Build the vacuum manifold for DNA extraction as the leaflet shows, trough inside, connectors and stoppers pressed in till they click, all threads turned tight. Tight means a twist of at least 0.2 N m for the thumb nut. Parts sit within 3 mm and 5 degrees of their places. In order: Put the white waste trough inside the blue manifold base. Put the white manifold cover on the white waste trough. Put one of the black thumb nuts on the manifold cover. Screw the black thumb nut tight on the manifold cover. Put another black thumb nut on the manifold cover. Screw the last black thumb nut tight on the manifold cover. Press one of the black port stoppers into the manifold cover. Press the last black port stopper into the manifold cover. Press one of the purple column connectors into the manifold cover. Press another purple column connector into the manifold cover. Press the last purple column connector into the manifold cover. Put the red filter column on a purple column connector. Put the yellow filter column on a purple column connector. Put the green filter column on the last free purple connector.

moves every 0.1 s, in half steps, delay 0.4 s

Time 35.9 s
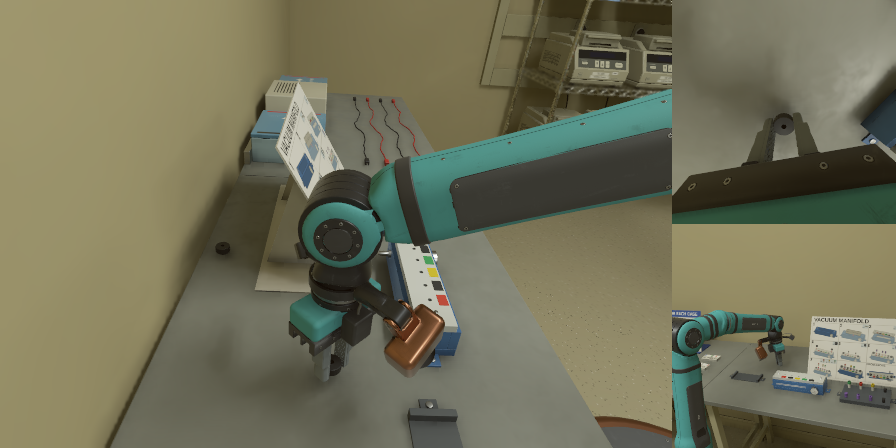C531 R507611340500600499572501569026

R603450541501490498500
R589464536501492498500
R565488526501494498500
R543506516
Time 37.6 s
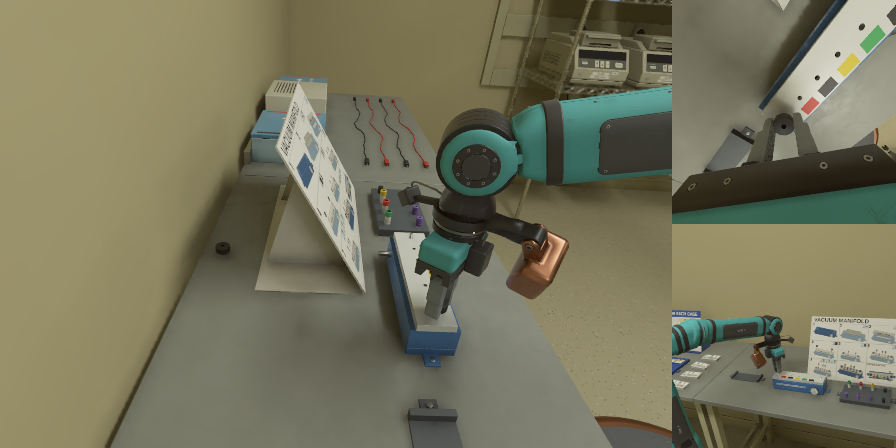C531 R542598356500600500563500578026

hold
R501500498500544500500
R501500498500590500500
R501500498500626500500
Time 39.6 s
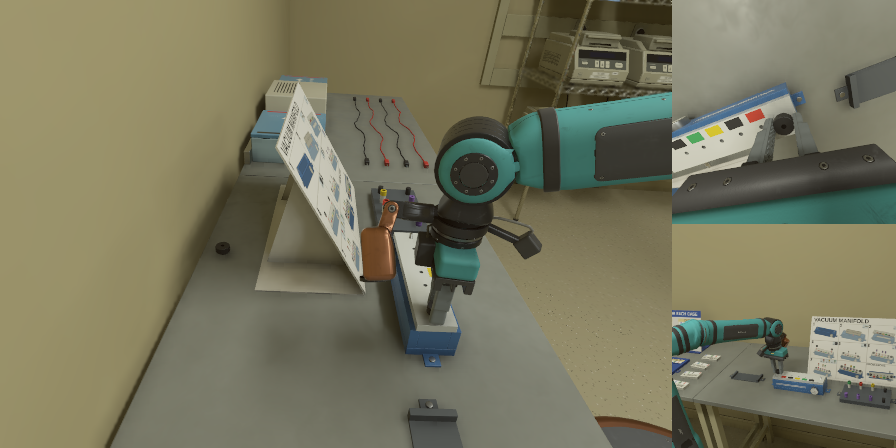C531 R542600356499600500466500406026

R504502498499644502500
R502502497499644502500
R502502497499644502500
R502502497499644502500
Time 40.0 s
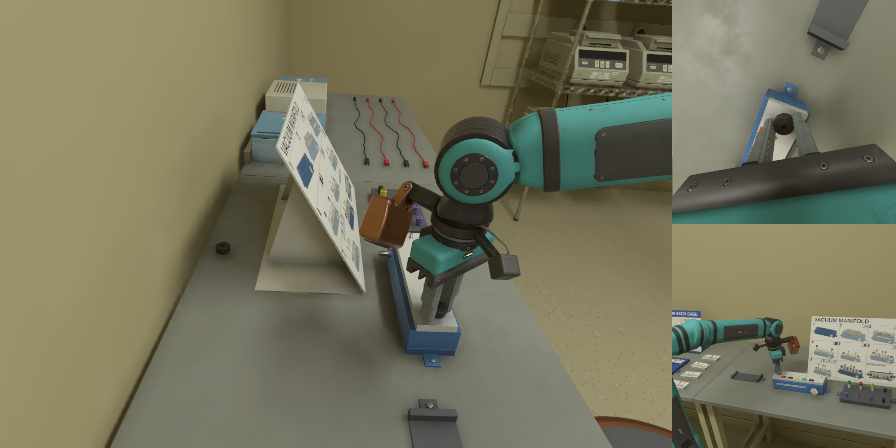C531 R542600356500600500413500451026

R502502497499644502500
R502502497499644502500
R502502497499644502500
R502502497499644502500
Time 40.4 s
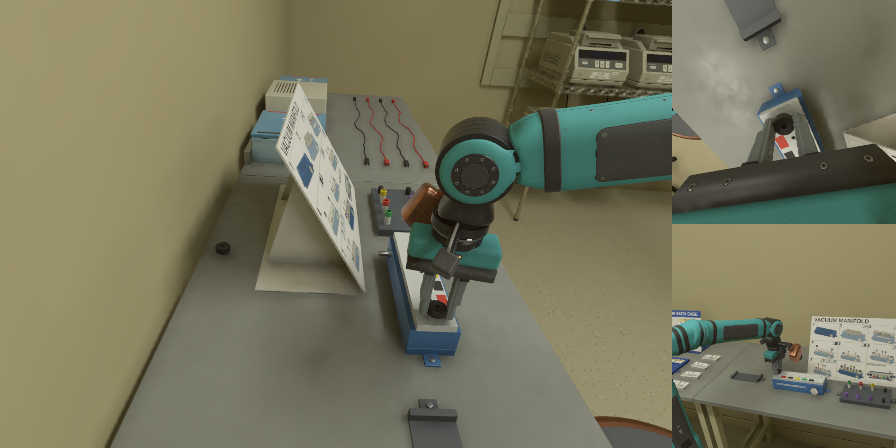C531 R542600356500600501408499540026

R502502497499636502500
R502502497499598502500
R502502497499556502500
hold
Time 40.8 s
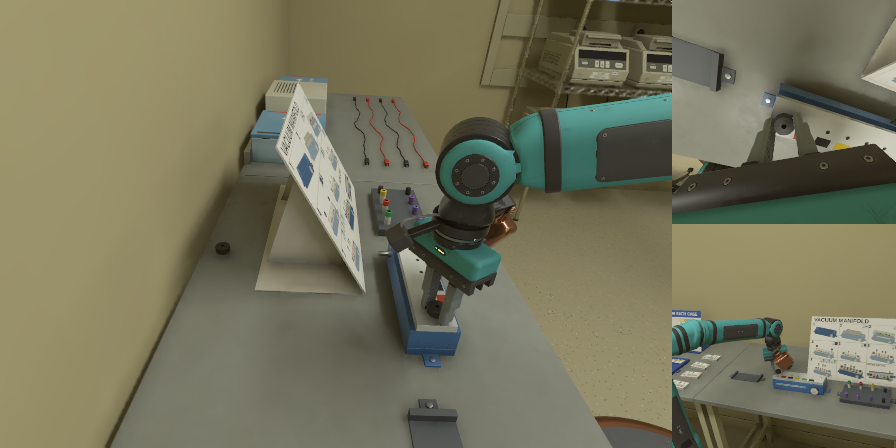C531 R542600356500600501456499590026

hold
hold
hold
R503498500500500500500
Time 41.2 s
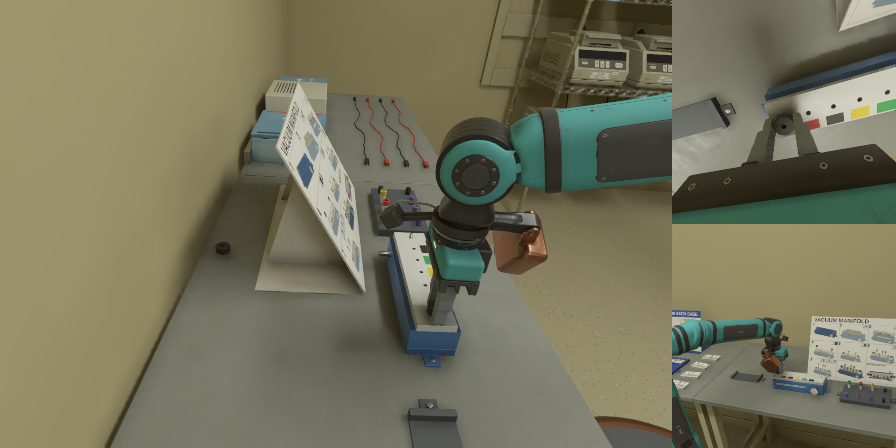C531 R542600356500600501508499600026

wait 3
R501498498500500500510
R501498498500500500509
hold
hold
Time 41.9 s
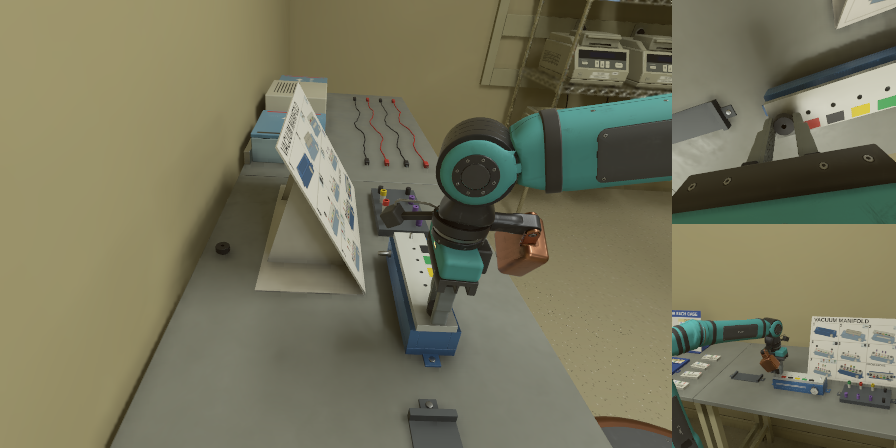C531 R542600356499600501509499600026

R503498500500484500500
R503500500500442500500
R501500498500402500500
R501500498500374500500
R501500498500362500500
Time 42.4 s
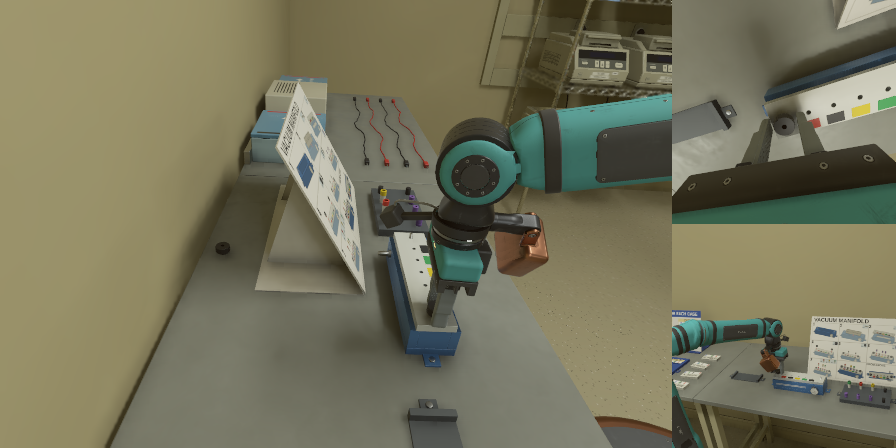C531 R542600356500600501509499600035

R503498500500356500500
R503498500500354500500
R503498500502354501500
R501498498502356501500
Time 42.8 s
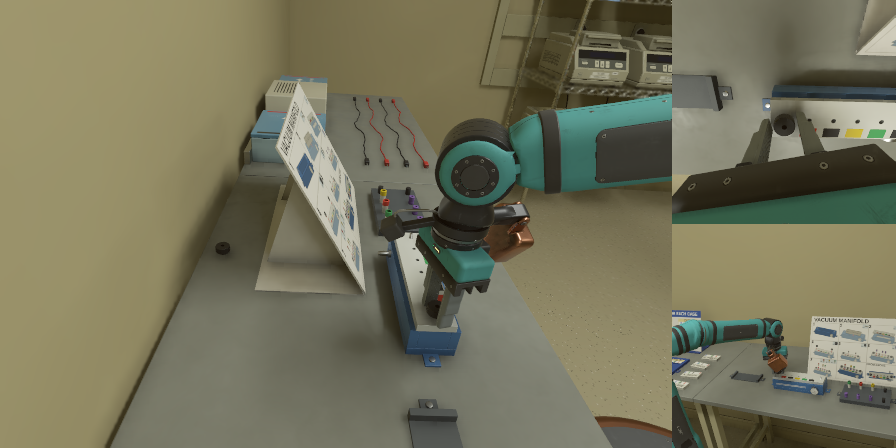C531 R542600356500600500466500594035

R501498498502356501500
R503498500502356501500
R503498500502354501500
R503496500500354500500
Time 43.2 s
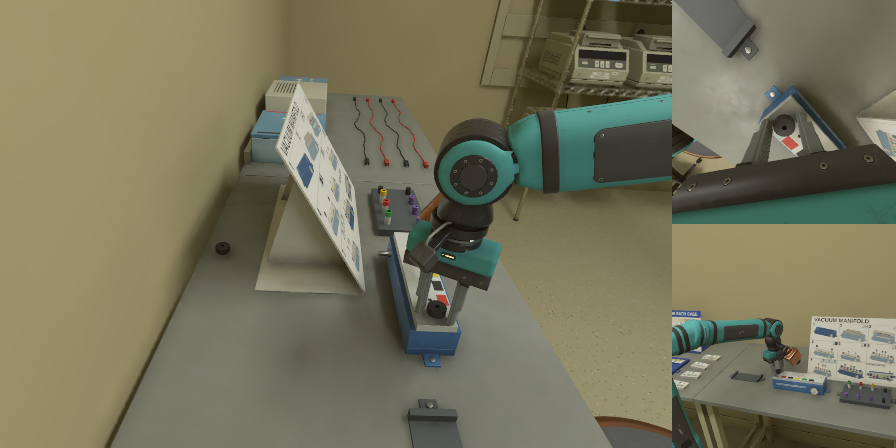C531 R542601356500600500408500539035

R503496500500354500500
R501498498500356500500
R503498500502356501500
R503498500502356501500
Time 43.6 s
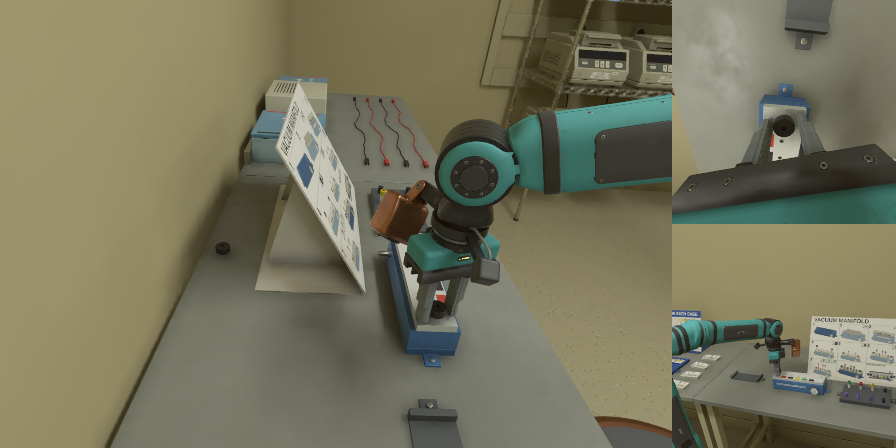C531 R542601356499600500409500458035

R503498500500354500500
R501498498500354500500
R500498500501354498500
R500498500501356498500
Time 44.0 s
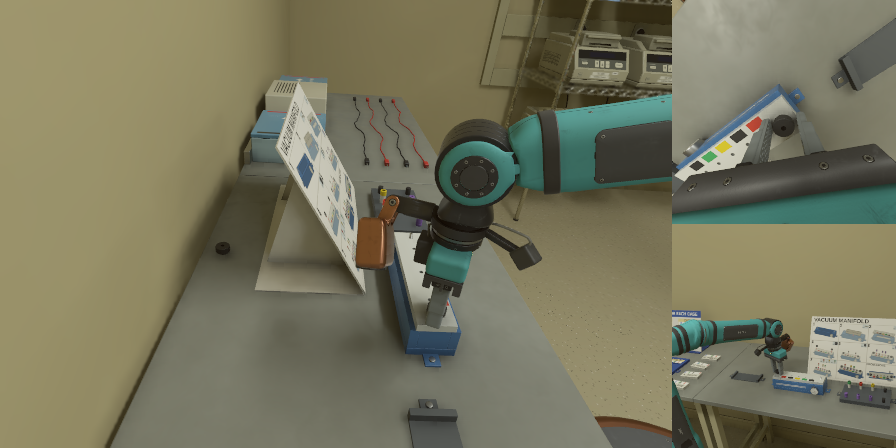C531 R542601356500600500469500405035

R503498500501356498500
R503498500500356500500
R503496500500354500500
R503496500500354500500
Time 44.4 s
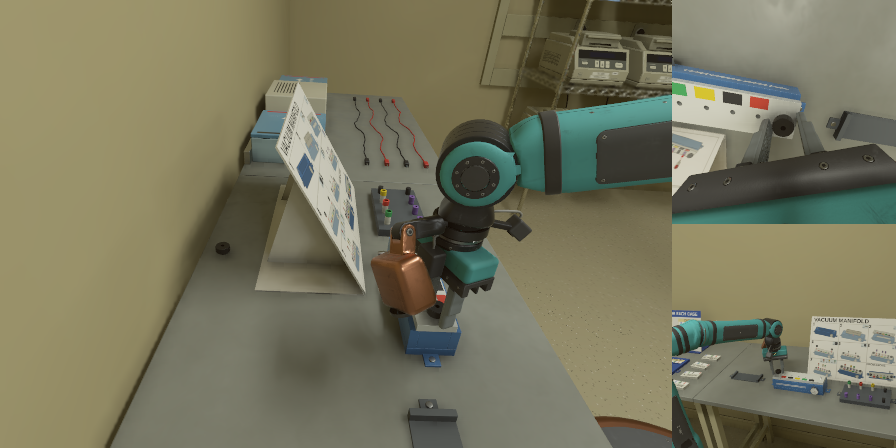C531 R542601356499600500550501413035

R501498498501354498500
R501498498501356498500
R501498498501356498500
R503498500501368498500
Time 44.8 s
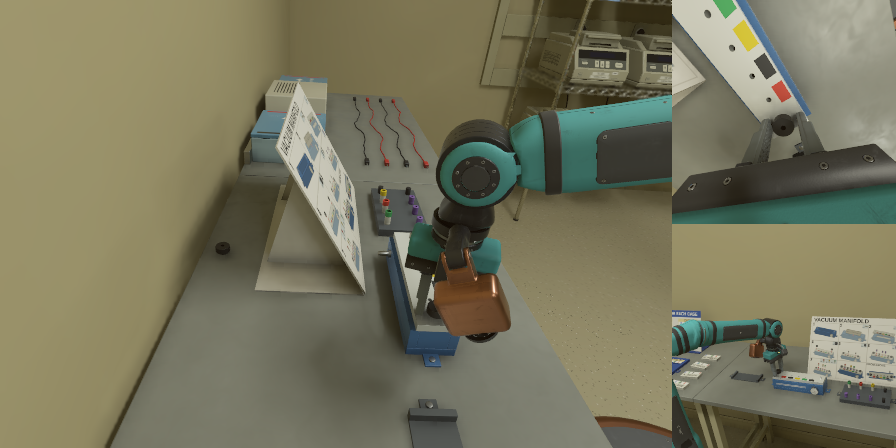C531 R542601356499600500599501488035

R503498500500410500500
R502498501500452500500
hold
R501498498502496501465
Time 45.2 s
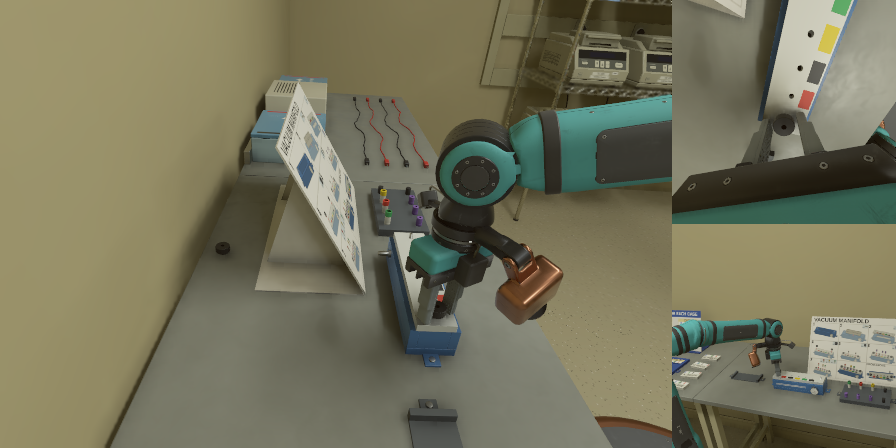C531 R542601356499600500582500557035

hold
hold
hold
R501496498500514500500
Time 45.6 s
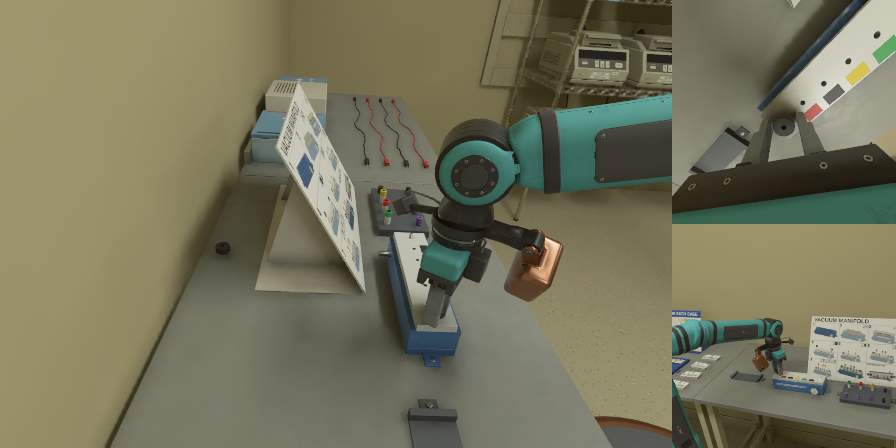C531 R542601356499600500554500584035

R503498500500556500500
R503498500500598500500
R501498498500628500500
R501498498500640500500
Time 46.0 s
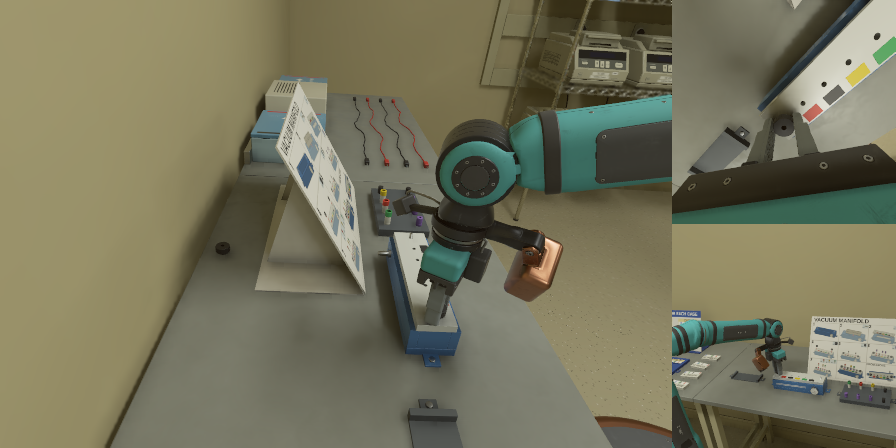C531 R542601356499600500554500584026

R501498498499644502500
R501498498499646502500
R501498498499646502500
R503498500499644502500
